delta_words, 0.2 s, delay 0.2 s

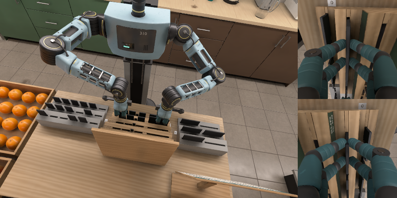R -76 797 459, 0 100 0, 14 0 99, 0, tips 19 -9 131, 19 8 131, -19 8 131, -19 -8 131. L 137 795 428, -7 100 1, -13 0 -99, 0, tips 19 9 130, 19 -8 131, -19 -8 131, -19 8 131. Base. Camera 1754, 7 82 57, 100 -9 0

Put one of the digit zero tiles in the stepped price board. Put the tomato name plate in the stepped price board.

R right 1 down 12 near 1 close 1t500512494i500481490m500482490r500518490 L right 2 down 8 tipright 1 close 1t500489496i500517491m500518491r500482490 B500500500
